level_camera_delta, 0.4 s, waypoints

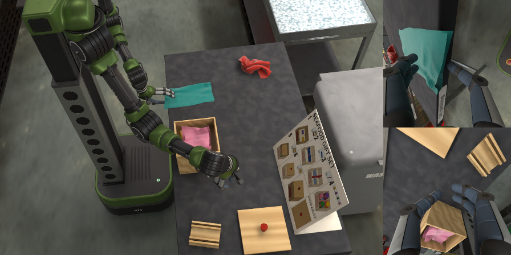R 46 1366 705, 0 100 0, -77 0 -64, 19, tips 0 -18 145, 12 17 146, -12 17 147. L -248 1576 1292, 70 71 6, -71 71 -6, 56, tips 0 9 145, 12 -63 147, -12 -64 147. Base. Camera 1566, -5 81 58, 100 7 0

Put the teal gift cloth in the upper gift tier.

R500500500500500500501t500500500i500500500m500501500 L512471501500500506502t500500500i500497500m500499500 B500500500
